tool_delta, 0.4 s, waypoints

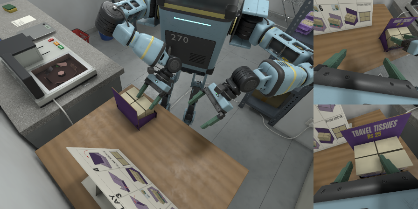R -34 646 523, -57 64 -51, -67 -1 74, 80. L 178 572 406, -67 71 -21, -29 0 96, 110. Base. Camera 1644, 2 79 62, 100 -3 0

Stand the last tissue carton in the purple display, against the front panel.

R507500479501500499500 L500500500 B500500500
